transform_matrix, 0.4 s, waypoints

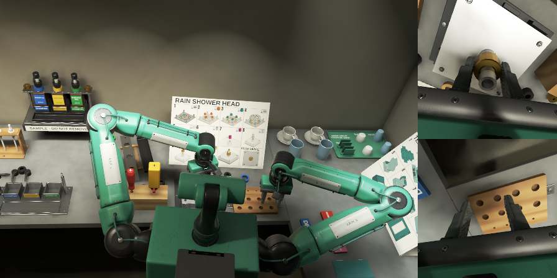R 342 -252 115, 1 0 -100, 0 100 0, 50. L 422 20 90, 0 0 -100, -44 90 0, 39. Base. Camera -611 53 1306, 73 -3 -69, 5 -99 9
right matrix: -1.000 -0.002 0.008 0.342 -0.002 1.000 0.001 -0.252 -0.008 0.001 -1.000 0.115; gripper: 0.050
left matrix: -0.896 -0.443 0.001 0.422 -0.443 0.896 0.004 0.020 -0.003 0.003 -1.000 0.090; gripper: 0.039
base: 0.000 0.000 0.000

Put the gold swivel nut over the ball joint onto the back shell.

right matrix: -1.000 -0.009 0.004 0.342 -0.009 1.000 0.001 -0.252 -0.004 0.001 -1.000 0.115
left matrix: -0.920 0.391 -0.006 0.422 0.391 0.920 0.006 0.020 0.008 0.003 -1.000 0.089; gripper: 0.000
base: 0.000 0.000 -0.001
